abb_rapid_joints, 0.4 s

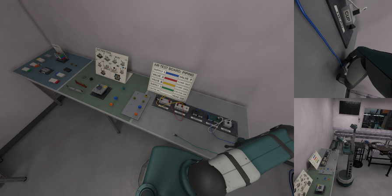R joints 51 76 95 -37 -47, 411 -463 859, -16 -51 -85, 96 -27 -2, 1, tips 19 35 105, 18 58 107, 6 44 70. Torso joints 858. Base. Head 18 55. Camera 8 196 1799, 55 18 -82, 31 -95 0
MoveAbsJ [51.4,75.8,94.6,-37.1,-46.9], vmax, fine, tool0;
g_MoveTo 0.9;
Set_thumb [18.7,35.2,105.2];
Set_index [18.5,58.5,106.8];
Set_middle [6.2,43.8,70.4];
Set_torso [858.3];
Set_base [0.0,0.0,0.0];
Set_head [17.9,54.9];

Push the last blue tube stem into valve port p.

MoveAbsJ [51.4,75.0,95.4,-37.1,-46.6], vmax, fine, tool0;
g_MoveTo 0.5;
Set_thumb [20.3,54.5,93.4];
Set_index [22.4,39.8,94.9];
Set_middle [6.2,43.8,65.3];
